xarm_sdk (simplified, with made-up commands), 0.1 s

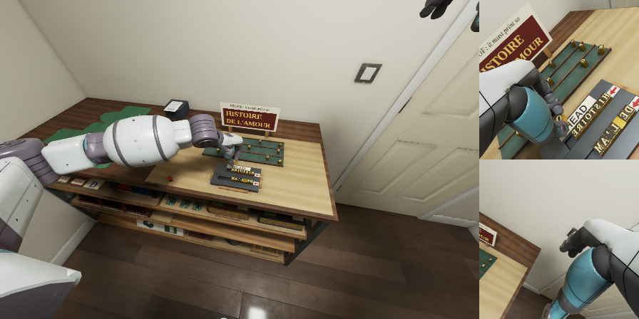R 631 -289 585, 0 0 -100, 100 0 0, 119, tips 21 -14 152, 30 130 154, 6 130 155. L 635 142 85, 0 -1 -100, -93 38 -1, 3, tips 21 -42 152, 24 -74 154, 9 -56 79. Base. Head 12 47. Camera 153 17 627, 66 14 -74, 20 -98 0
right.set_servo_cartesian([630.6, -288.6, 585.0, 179.9, -0.1, 90.2])
right.set_gripper_position(850)
right.move_thumb(21.3, -13.6, 151.9)
right.move_index(30.0, 129.6, 153.6)
right.move_middle(5.7, 130.3, 154.5)
left.set_servo_cartesian([634.6, 142.4, 84.8, -179.5, -0.7, -112.3])
left.set_gripper_position(19)
left.move_thumb(21.5, -42.1, 152.4)
left.move_index(23.9, -74.3, 154.2)
left.move_middle(9.1, -56.0, 78.7)
base.move(0.0, 0.0, 0.0)
head.move(11.7, 47.4)

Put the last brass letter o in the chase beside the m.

right.set_servo_cartesian([630.3, -289.0, 583.0, 180.0, -0.1, 90.1])
left.set_servo_cartesian([594.3, 144.5, 82.8, -180.2, -0.4, -97.8])
left.set_gripper_position(1)
left.move_thumb(22.4, -51.4, 149.7)
left.move_index(25.3, -64.0, 151.0)
left.move_middle(9.1, -56.1, 78.7)
